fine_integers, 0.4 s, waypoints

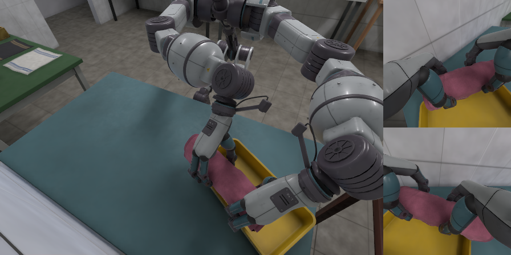R 914 349 170, 11 33 -94, 90 -44 -5, 68, tips 21 12 153, 30 101 155, 5 101 155. L 961 443 172, -18 -29 -94, -90 43 3, 69, tips 21 -8 153, 29 -98 155, 6 -97 155. Base. Camera 1173 422 676, -55 -34 -76, -49 87 -3
91444,34888,17029,-24547,-15200,-3981,6841,2051,1237,15325,3017,10101,15460,532,10135,15469,96135,44302,17242,15129,-23840,2201,6901,2143,-829,15323,2940,-9800,15465,557,-9741,15469,0,0,0

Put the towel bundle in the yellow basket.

88835,40616,14321,-24868,-14634,-3744,5351,2321,4544,14824,2967,8031,15161,552,8931,15236,93953,50002,14424,14566,-23897,1689,5444,2336,-4086,15010,2907,-7777,15137,596,-8500,15181,-12,-15,2
